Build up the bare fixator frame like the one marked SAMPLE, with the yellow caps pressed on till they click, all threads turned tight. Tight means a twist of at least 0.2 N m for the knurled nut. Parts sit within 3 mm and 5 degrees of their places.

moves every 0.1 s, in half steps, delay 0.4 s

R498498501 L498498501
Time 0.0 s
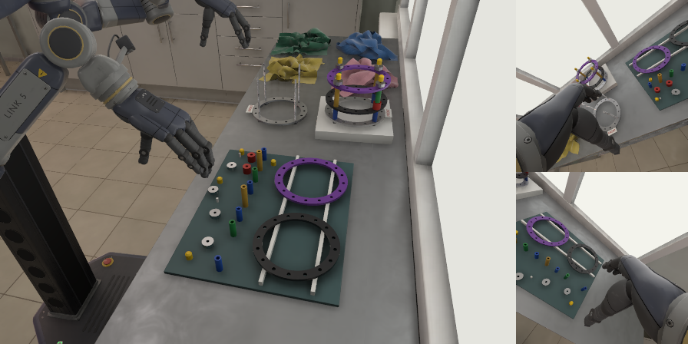C538 R457596384500600500599500483096t515488623i521606624m504606625r487607622l472604602e380589349 L470591509500600500401500517096t515512623i521394624m504394625r487393622l472396602e412581572

hold
Li501500500r500511501l500502501
Li502500500m501500500r500542494l502524507
Li502500500m502500500r502563467l506554496
Lr503551448l507561468
Ll504538454
Ll502511463
Ll500500484
Lr500500495l501500494
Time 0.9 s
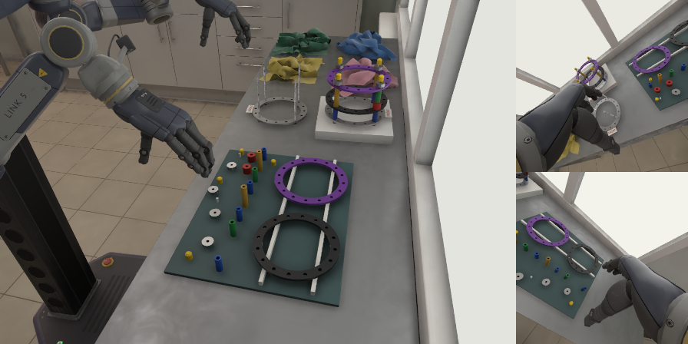C538 R458596384500600500599500483096t515488623i521606624m504606625r487607622l472604602e380589349 L470590509500600500401500517096t515512623i523395624m505394625r488437614l474423609e412581571

R497494499 L497494499l500500498
R497480499e500482500 L496480500r500499497e502482499
R496466502e500466500 L496466500e500466500
R496462502e500462500 L498462501e500462500
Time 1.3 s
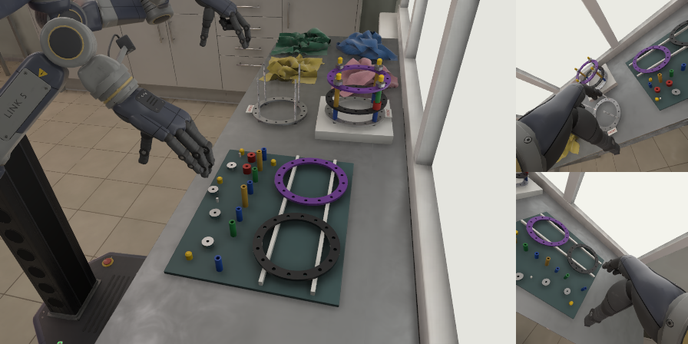C538 R458596384500600500599500483096t515488623i521606624m504606625r487607622l472604602e380589349 L470590509500600500401500517096t515512623i523394624m506394625r490460571l479461562e412581571

R496472500e501474502 L498472501e502472499
Re501488502 L498486501
hold
hold
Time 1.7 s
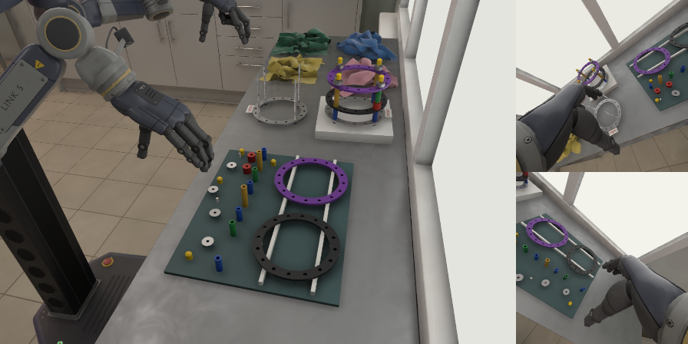C538 R458592384500600500599500483096t515488623i521606624m504606625r487607622l472604602e380585349 L470586509500600500401500517096t515512623i523394624m506394625r490460567l479461560e412577571

hold
R498496501
hold
B506501499
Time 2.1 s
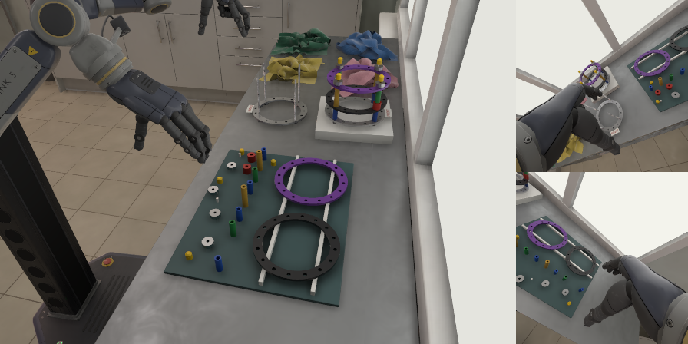C538 R457589384500600500599500483096t515488623i521606624m504606625r487607622l472604602e380582349 L470583509500600500401500517096t515512623i523394624m506394625r490459567l479461560e412573572

B516502496
B527504493
B536505491
B543506489
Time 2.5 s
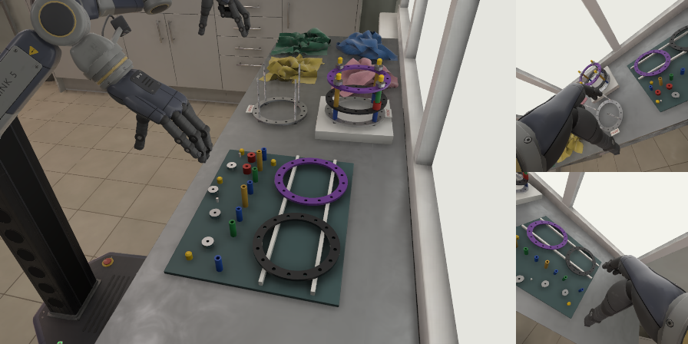C538 R457589384500600500599500483096t515488623i521606624m504606625r487607622l472604602e380582349 L470583509500600500401500517096t515512623i523394624m506394625r490459567l479461560e412573572

B547507488
B548507488
B546506489
B542506490
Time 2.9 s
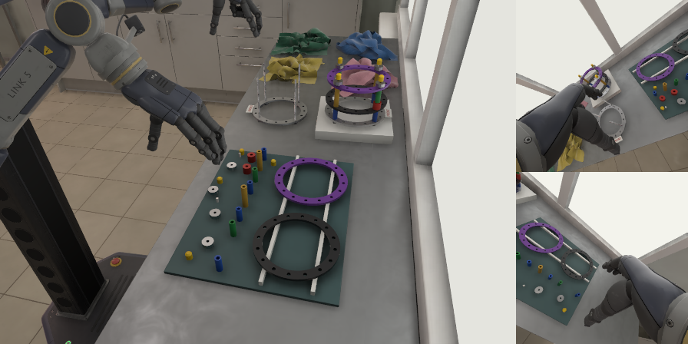C538 R466588381500600500598500481096t515488623i521606624m504606625r487607622l472604602e389582348 L481582506500600500402500519096t515512623i523394624m506394625r490459567l479461560e425573570

B535505491
B526503493
B516502496
hold
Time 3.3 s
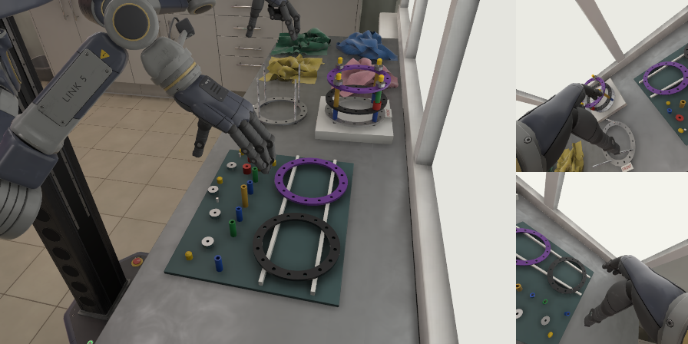C538 R485589376499600500598501478096t515488623i521606624m504606625r487607622l472604602e406582345 L505583500499600500403499522096t515512623i523394624m506394625r490459567l479461560e449573566

hold
hold
hold
hold
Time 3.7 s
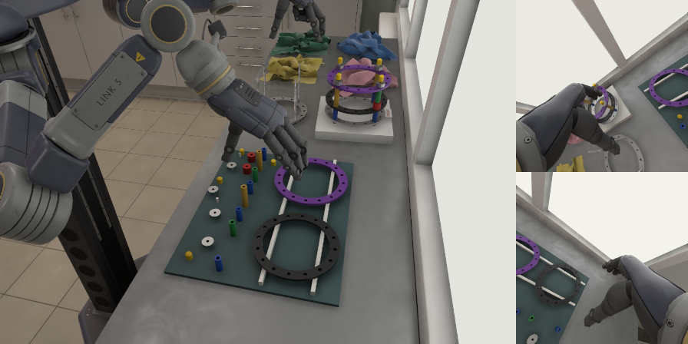C538 R496589372499600500597501476096t515488623i521606624m504606625r487607622l472604602e415582343 L518583495499600500403499524096t515512623i523394624m506394625r490459567l479461560e464573563

hold
hold
L494498500
hold
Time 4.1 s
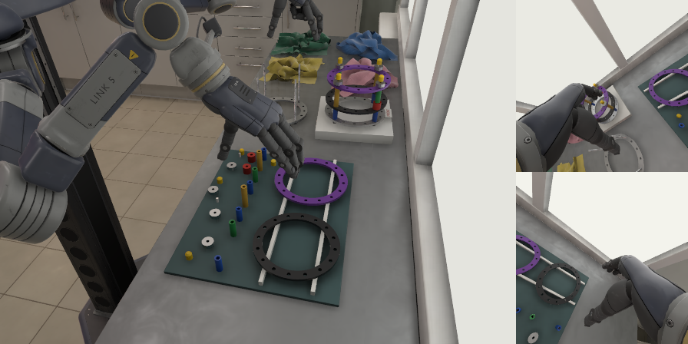C538 R494588372500600500597500476096t515488623i521606624m504606625r487607622l472604602e415582343 L516582496500600500403500524096t515512623i523394624m506394625r490459567l479461560e464573563

hold
R488500497500492500500 L493508488500496500500t500495501i501509501m500506500
R477500492500484500500 L486520471500492500500t500488501i501515501m500512500
R465498484500476500500 L474534450500490500500i500514500m500512500
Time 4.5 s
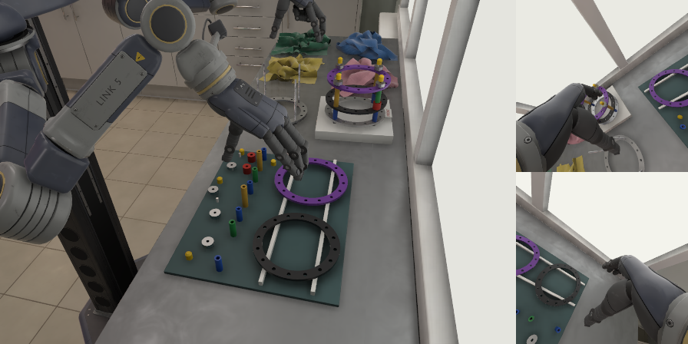C538 R495589372500600500597500476096t515488623i521606624m504606625r487607622l472604602e415582343 L518583495500600500403500524096t515512623i523394624m506394625r490459567l479461560e464573563

R455498482500470500500 L466546434500490500500t500487500i500511500m500512500
R450500480500466500500 L462554425500490500500t500487500i500512500m500512500e531512461
R448498481502464499500 L461558423500490500500t500486500i500513500m500512500
R448498481502464499500 L461558423500490500500t500487500i500512500m500512500
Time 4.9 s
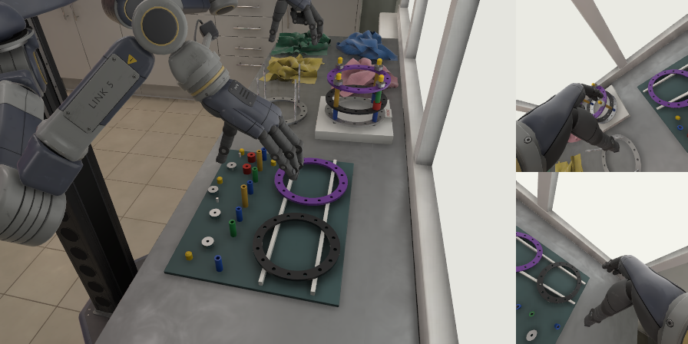C538 R493589372500600500598500481096t515488623i521606624m504606625r487607622l472604602e413583342 L516585493500600500402500522090t515507624i524404626m506400625r490459567l479461560e465574561

R448498481500464500500e459512496 L461558423500490500500t500489500i500512500m500512500
R448500481498464501500 L461558423500490500500t500490500i500505500m500512500
R448500481500464500500 L461558423499490498500t500491500i500505500m500505500
R448500481500464500500 L461560423499490498500t500498500i500503500m500505500e525520420
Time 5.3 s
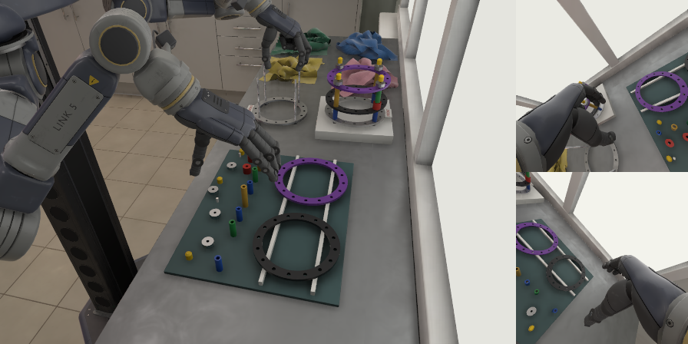C538 R483589367500600500600500507096t515488623i521606624m504606625r487607622l472604602e403588340 L508597477499600500401499514058t515490624i524420625m506415625r490459567l479461560e472576552

R448500481500464500500e463498494 L461558423500490500500t500497500e521518415
R441508479500464500500e444488491 L462558425500488500500t500498499m500503499r500500499e514524409
R433520476499466503500e428486494 L462558425500488500500t501488497i499506498m500506498r500500497l500499498e506528411
R430536473501474502500e418492502 L462556427500490500500t500498500i500502500m500502500r500500499l501500500e500526413
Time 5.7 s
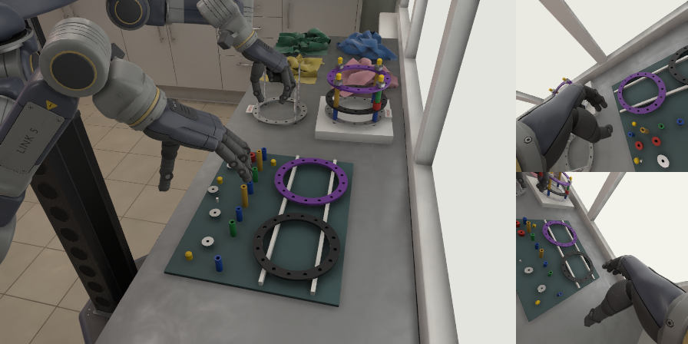C538 R472589363501600500594500534096t515488623i521606624m504606625r487607622l472604602e394591340 L500610460500600500400500506034t515478624i524429625m506429625r490459567l479461560e479581537

R433546474500482500500e425516512 L465554432498492501500t500493499i499504499m500504499r500500499l501500498e493526423
R442548481500488500500e446532521 L473552451498492501500t499505502i500497501m501497501r500500501l500500501e489524444
R456544488 L482548468499494498500
R471534493 L492540486l500500501
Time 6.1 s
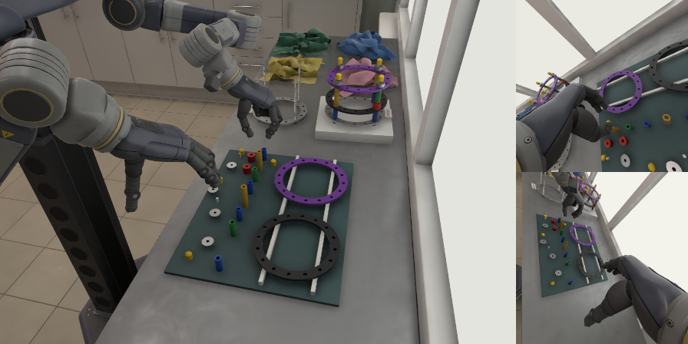C538 R459591358500600500582500558096t515488623i521606624m504606625r487607622l472604602e382590339 L492623442500600501400500497025t515473623i524433625m506433624r490459566l478461559e482586517

R481522495 L497530497498498501500t500502500
R488510498 L499516503
hold
hold
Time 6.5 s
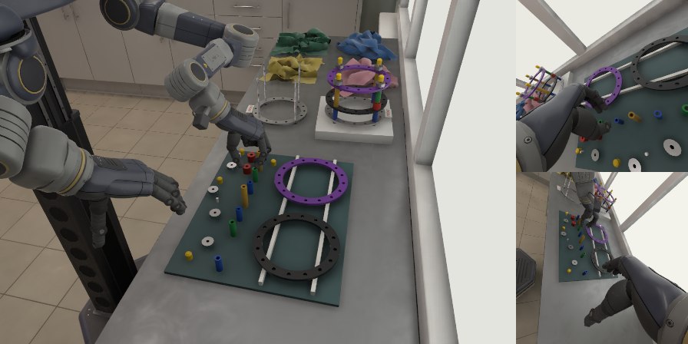C538 R446601352500600500576499565096t515488623i521606624m504606625r487607622l472604602e368596343 L486635430500600500400500492024t515472624i523434625m506433625r490460565l479461559e480591503

hold
hold
hold
R498496505 L498496505
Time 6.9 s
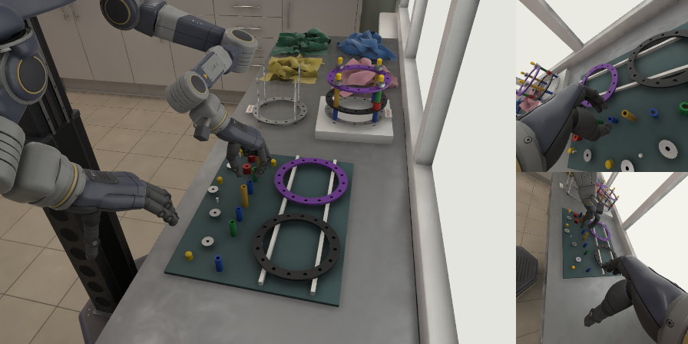C538 R444605351500600500576500565096t515488623i521606624m504606625r487607622l472604602e366598345 L485639430500600500400500491027t515474624i523433625m507432625r490459566l479461559e479594503

hold
L497498503
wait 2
L499514503
L501528502
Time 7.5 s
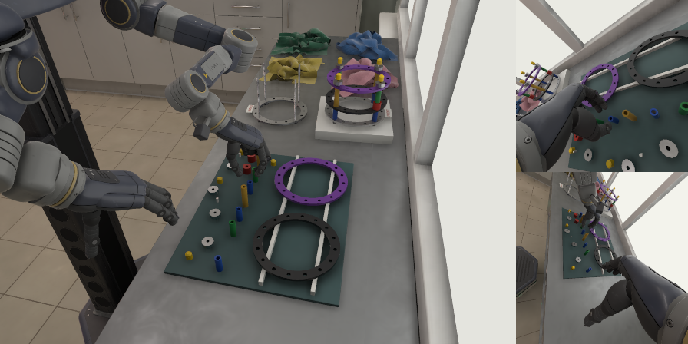C538 R444604352500600500576500565096t515488623i521606624m504606625r487607622l472604602e366598345 L485639430500600500400500491027t515474624i523433625m507432625r490459566l479461559e479594503

L502534504
L501534502e496508502
L499528503
L499518503
L499510503
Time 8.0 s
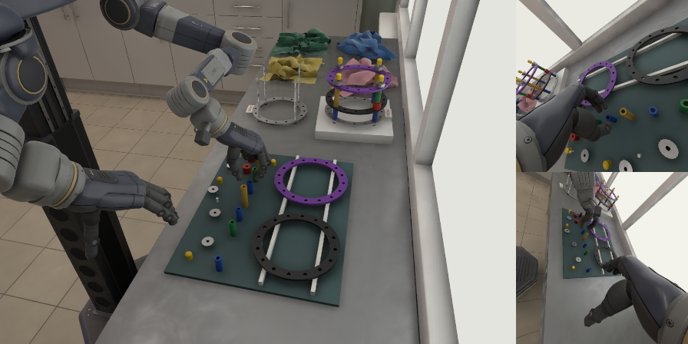C538 R444604352500600500576500565096t515488623i521606624m504606625r487607622l472604602e366598345 L486643430500600500400500491027t515474624i523433625m507432625r490459566l479461559e478595503

hold
hold
hold
Lt500495500i500505500m500505500
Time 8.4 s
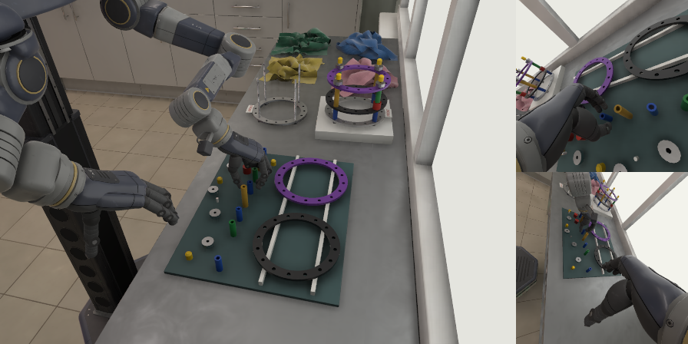C538 R444604352500600500576500565096t515488623i521606624m504606625r487607622l472604602e366598345 L486649430500600500400500491027t515474624i523433625m507432625r490459566l479461559e477597504

hold
Lt500495500i500505500m500505500
Lt500496500i500505500m500505500
Lt500496500i500505500m500505500
Lt500496500i500505500m500505500
Lt500496500i500505500m500505500
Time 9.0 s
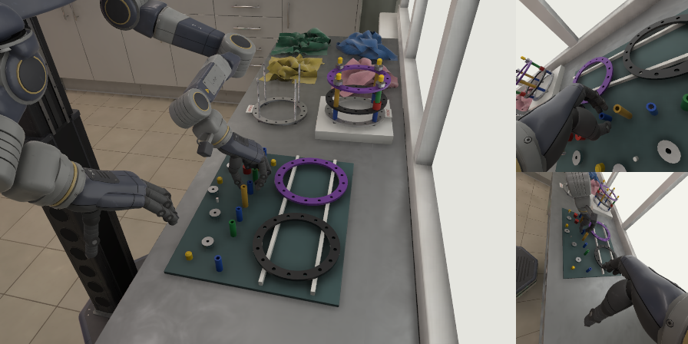C538 R444604352500600500576500565096t515488623i521606624m504606625r487607622l472604602e366598345 L486649430500600500400500491020t515471624i523436625m507435625r490459566l479461559e477597504

Lt500501500i500505500m500501500
Lt500501500i500506500
Lt500497499i500501499m499502499
Lt501491498i500501499m499505499r500500499l500500499
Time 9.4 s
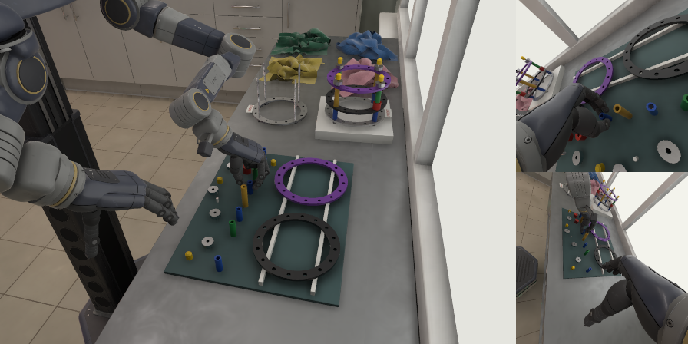C538 R444604352500600500576500565096t515488623i521606624m504606625r487607622l472604602e366598345 L486649430500600500400500491010t515466624i523442626m507441625r490459566l479461559e477597504

Lr500500497l500500497
L499488503t500491498i499502499m500504498l501500497
L499468503i499503499m500505498r500500497
L500444506500498500500m500505497r500500497l501499498
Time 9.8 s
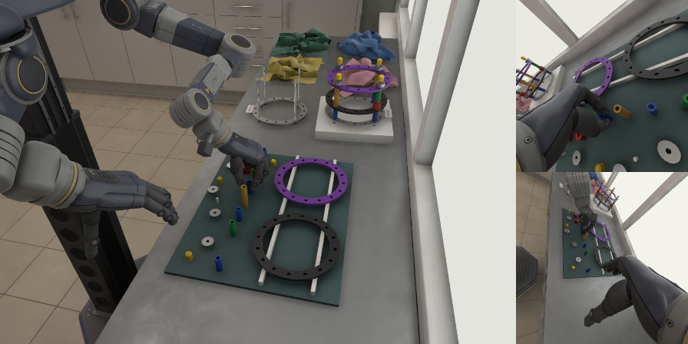C538 R444604352500600500576500565096t515488623i521606624m504606625r487607622l472604602e366598345 L486649430500600500400500491008t515467625i524447626m507442625r490459566l479461559e477597504

L501422513l500500498e514466498
L508422534500496500500r500500497l500500498e517466519
L518440564500496500500l500500498e512474549
L526460587500496500500t499492497m500506498r499500497l500499498
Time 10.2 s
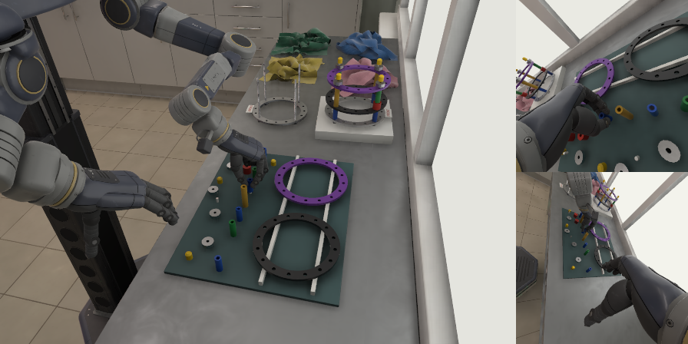C538 R444604352500600500576500565096t515488623i521606624m504606625r487607622l472604602e366598345 L486646430500600500400500491005t516464624i523446625m506442626r490460563l479461557e477596504

L530470596500496500500t499493498r499499498l500499498
L531476598500494500500e490492593
L531478598500494500500t499492497r500499499l500499499e483486594
L531478598502496499500t499493497r500499499l500499499e475488595
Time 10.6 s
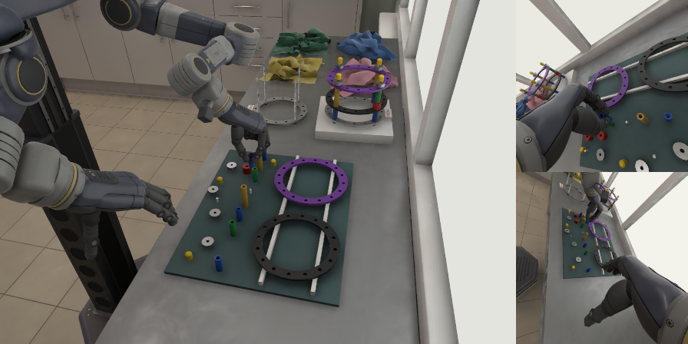C538 R444605351500600500576500565096t515488623i521606624m504606625r487607622l472604602e366598345 L488631437500600500401500488005t516464624i523447625m506442625r491460559l479460554e481590509

L531478598502496499500t498492497e468490594
L531478598500494500500t498493498r500499499e460490591
L531478600500494500500r500499499e452490588
L531478598500496500500e447490581
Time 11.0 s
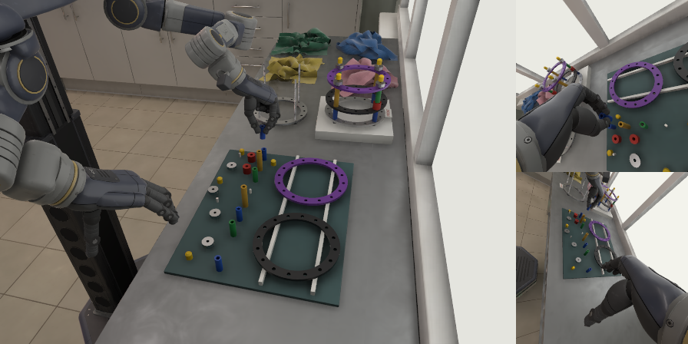C538 R444604352500600500576500565096t515488623i521606624m504606625r487607622l472604602e366598345 L495625458500600499401500484005t516464624i523447625m507442626r490459557l478459552e478588531

L531478598500496500500i500501499e444490574
L531478598502494499500e443492565
L531478598502494499500e441492560
L531478598500496500500t499492498i499502500m499506497e441488551
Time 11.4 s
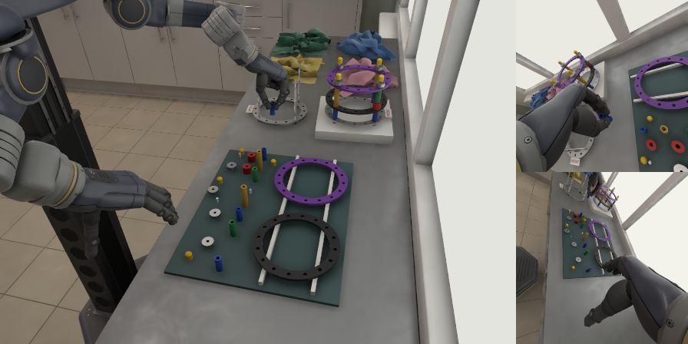C538 R444604352500600500576500565096t515488623i521606624m504606625r487607622l472604602e366598345 L503620479500600500402500481005t515464624i523447625m507442626r490458556l478458551e470586551

L531478598500496500500e442492547
L531478598500494500500t499491497m500507496e448492537
L530478596500494500500t499490497i500503499e454490530
L529478594500496500500t499491497i500502499m500507497e460490523
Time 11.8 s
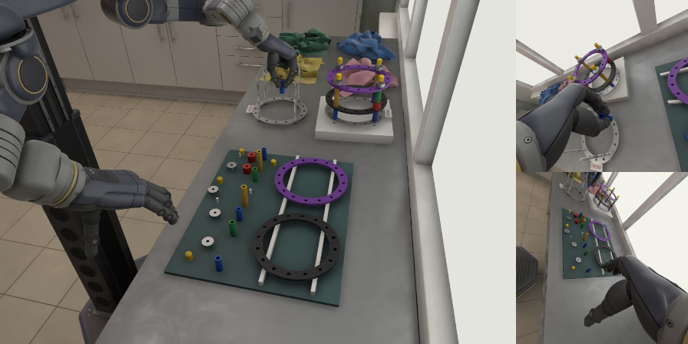C538 R444604352500600500576500565096t515488623i521606624m504606625r487607622l472604602e366598345 L510616501500600500403500477005t515464624i524447624m507442626r490458556l478458551e457584566

L527478590501496497500t499493497i500501499m499506497e463492520
L525486579501494497500e473496514
L518498564t499492497m499507497e482500508
L512510543500498500500t498493498
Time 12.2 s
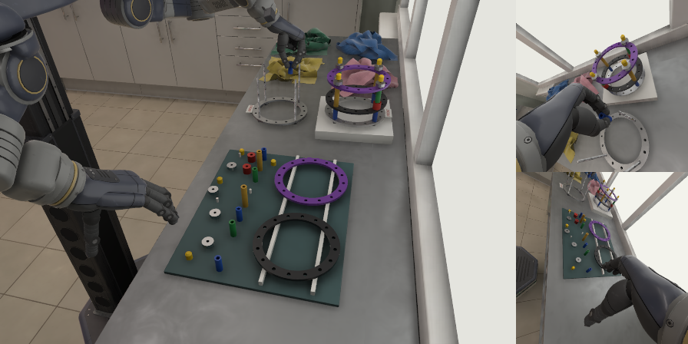C538 R444604352500600500576500565096t515488623i521606624m504606625r487607622l472604602e366598345 L517611522500600500404500474004t515464624i523447625m507442625r490458556l478458551e445582575

L505520522500498500500m500506498
L500520506
hold
hold
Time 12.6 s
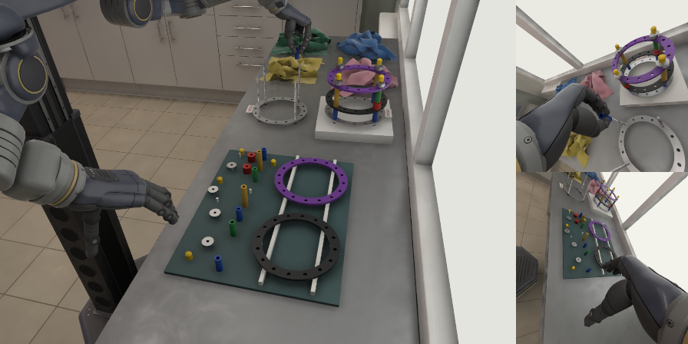C538 R444604352500600500576500565096t515488623i521606624m504606625r487607622l472604602e366598345 L523608540500600500404500471004t515464624i523447625m506442625r490458556l478458551e438581579

hold
hold
hold
L497500499
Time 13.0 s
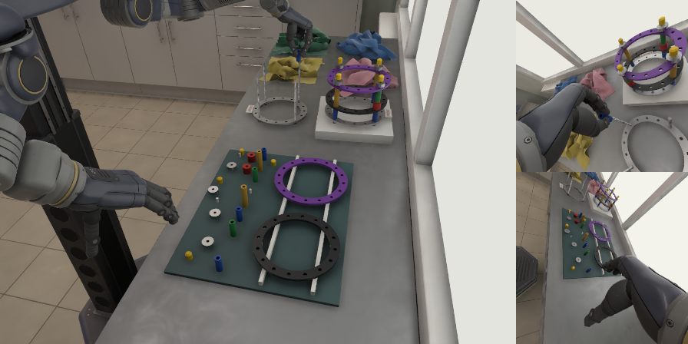C538 R444604352500600500576500565096t515488623i521606624m504606625r487607622l472604602e366598345 L524612542500600500405500470005t515464624i523447624m506442626r490458556l478458551e437583579

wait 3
L499500498
L502502495502500499500
L503504492504500498500
L502504495504500498500
L499504498
L498504501
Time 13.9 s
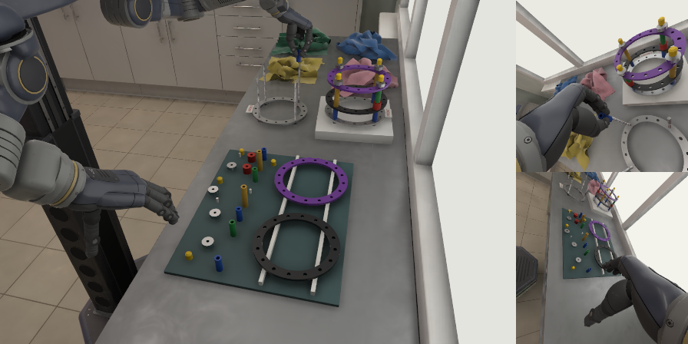C538 R444604352500600500576500565096t515488623i521606624m504606625r487607622l472604602e366598345 L524612542500600500405500470005t515464624i523447624m506442626r490458556l478458551e437583578

L496504502t499494498m500507496
L496506502
L498508501
L500508500
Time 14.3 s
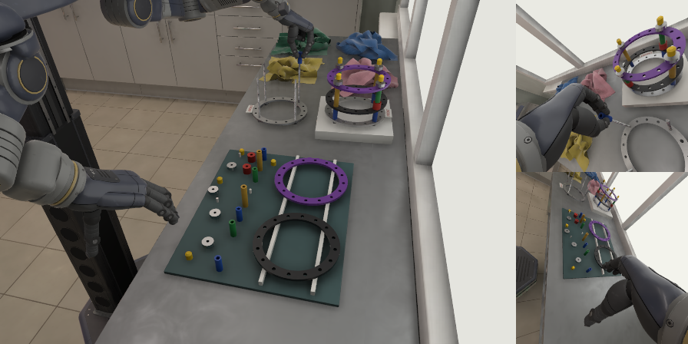C538 R444604352500600500576500565096t515488623i521606624m504606625r487607622l472604602e366598345 L525613541501600503405502470005t515464624i523447624m506442626r490458556l478458551e438584578

L498506501t499493498i500499500
L497506499
L497506499
hold
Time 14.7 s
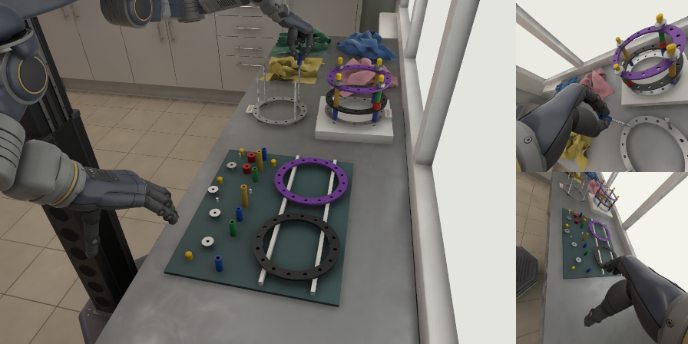C538 R444604352500600500576500565096t515488623i521606624m504606625r487607622l472604602e366598345 L525615541501600503405502470005t515465624i523447624m507443625r490458556l478458551e438585578

Lt499494498m500505498
Lt498496499m500504499r500500502l501500501
Ll501501502
L498502501t499494499m499505498
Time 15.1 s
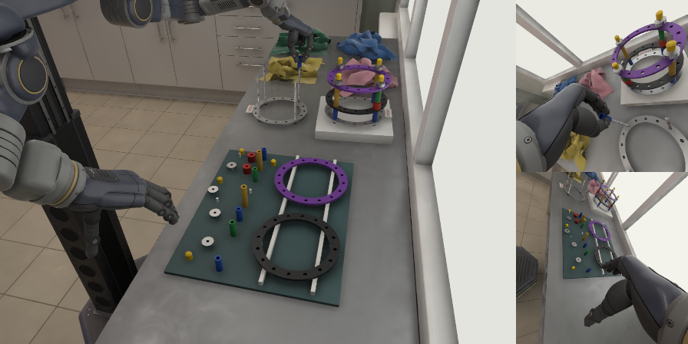C538 R444604352500600500576500565096t515488623i521606624m504606625r487607622l472604602e366598345 L525616541501600503405502470005t515465624i523446624m507443625r490458556l478458551e438586578

L498518501t499495499r500500501
L497538503497500499500e488518498
L497558503490500498500i500501500r500501501e473532498
L497570503482500494500l500500501
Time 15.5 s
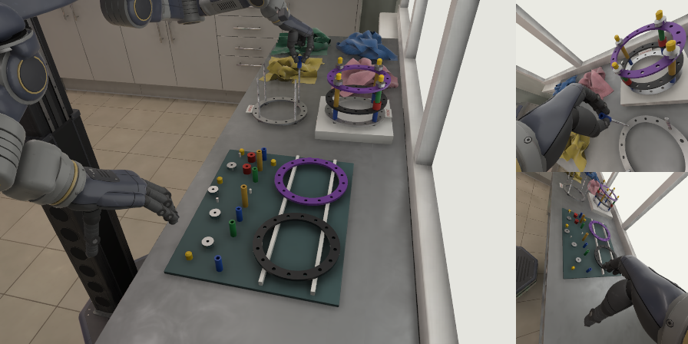C538 R444604352500600500576500565096t515488623i521606624m504606625r487607622l472604602e366598345 L525617541501600503405502470006t514465624i523446624m507442626r490458558l479459552e437586578

L496574506475500491500
L496572506472500490500
L496564506477500492500e456548484
L497556503485500495500e470534486
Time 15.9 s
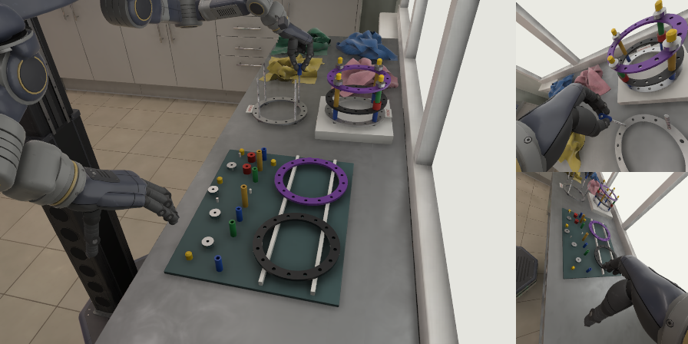C538 R444604352500600500576500565096t515488623i521606624m504606625r487607622l472604602e366598345 L525625541501600499405501470006t514465624i523446625m506442625r490458559l479459553e434590577

L498542501e484524487
L497530499497500499500e492516491
L497516499e496506495
hold
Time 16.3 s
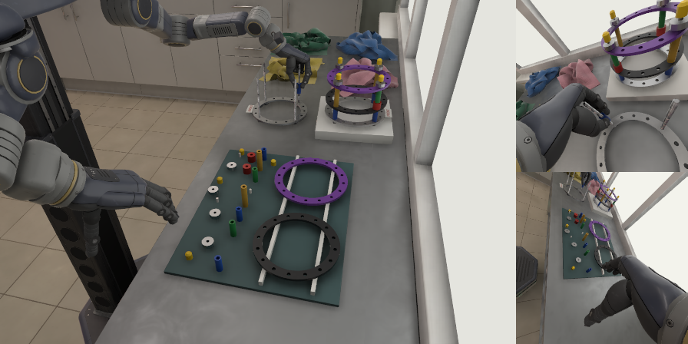C538 R444604352500600500576500565096t515488623i521606624m504606625r487607622l472604602e366598345 L525640542507598481405501470006t514465624i524447625m506442625r490459559l478459554e424603574

Lt500494498
Lt500493498i499502499l500500499
Lt500494498m500504498r500499499
Lt500498500i500501500m500501500r500500499l501500500
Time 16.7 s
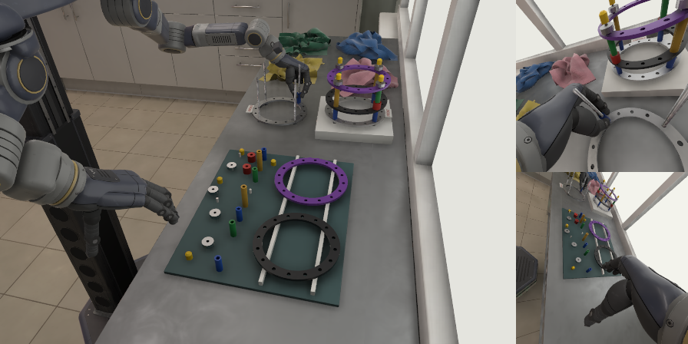C538 R444604352500600500576500565096t515488623i521606624m504606625r487607622l472604602e366598345 L525647541508597477405501470006t514465624i524447625m506442625r490459559l478459554e421607572

L499498503t500501500i501499500m500499500r500500501l500500501
Lt499502500i501497500m500498500r500501501
Lt499503500i500496500m500496500
Lt499504500i500495501m500495500
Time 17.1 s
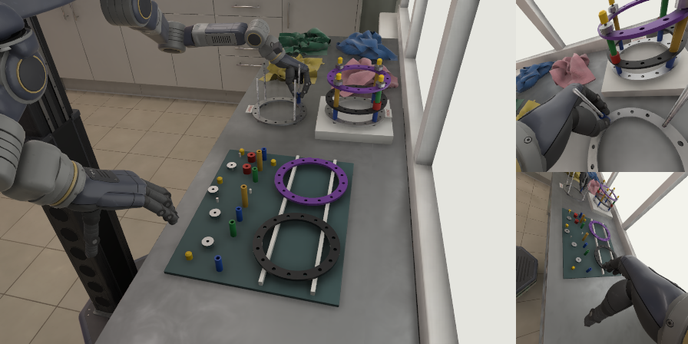C538 R444604352500600500576500565096t515488623i521606624m504606625r487607622l472604602e366598345 L525647541508597477405501470005t515465624i523447624m506442625r490458559l478459553e421607572

Lt500508500i500489501m500492500r500500502l500500502
Lt501506500i500489501r500501504
Lr500501504
Lr500500504l500500502
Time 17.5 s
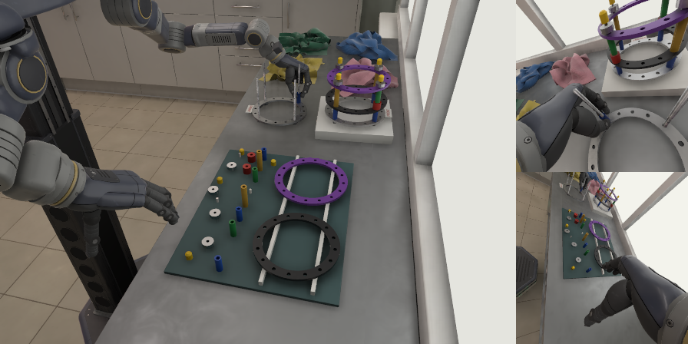C538 R444604352500600500576500565096t515488623i521606624m504606625r487607622l472604602e366598345 L525647541508597477405501470010t514467625i524445624m506440625r490459560l478459554e421606572

Lr500500502
Lr500500502l501501503
hold
L498498501
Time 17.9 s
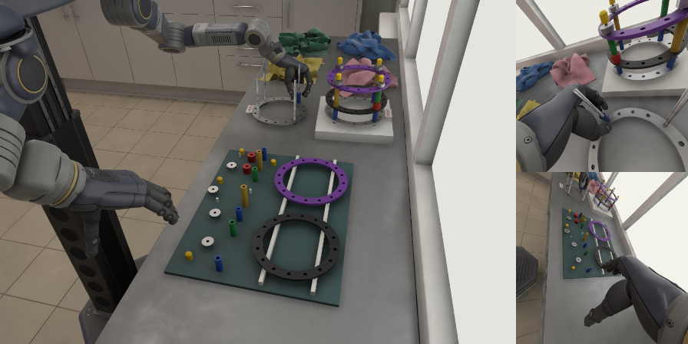C538 R444604352500600500576500565096t515488623i521606624m504606625r487607622l472604602e366598345 L525647542508597477405501470026t515474625i524433626m506432625r490460563l478460556e421606572

L498494501
L498478501502500499500
L499462498504500500500
L498444496512500503500
L500428496520500507500e546448522
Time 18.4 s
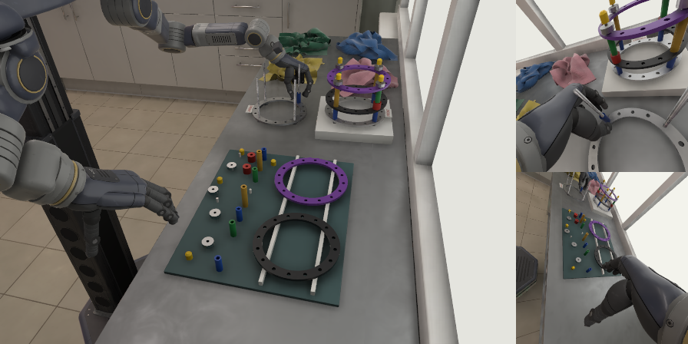C538 R444604352500600500576500565096t515488623i521606624m504606625r487607622l472604602e366598345 L525647542508597477405501470027t515475625i524432626m506432625r490460566l479461559e421606572

L500418496528500510500e560432523
L500412494530500509500e563426515
L499404492520502507500e550428511
L495404487509504505500
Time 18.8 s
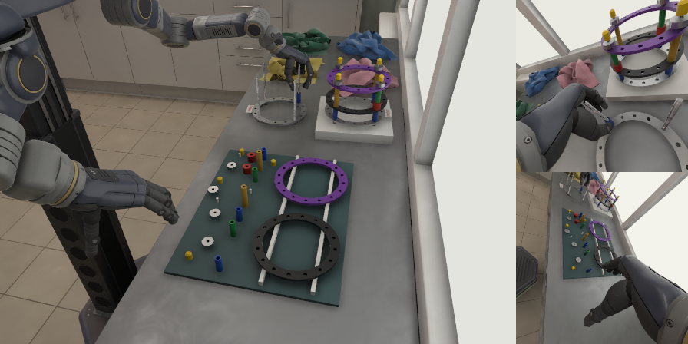C538 R444604352500600500576500565096t515488623i521606624m504606625r487607622l472604602e366598345 L525638541507598484405502470027t515475625i524432626m506432625r490460566l479461559e424603574

L482434458503508501500
L472470425500510500500
L467498407500510500500e535496485
L468512403500510500500e538498482
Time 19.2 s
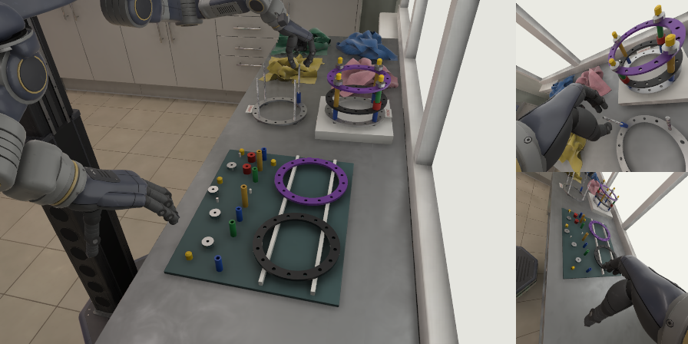C538 R444604352500600500576500565096t515488623i521606624m504606625r487607622l472604602e366598345 L525618540501600502404501471027t515475625i524432626m506432625r490460566l479461559e436587578

L468518403499510503500e544506475
L468518403498508501500e550508468
L465518402498508501500e553508462
L466518404500510500500e557508454
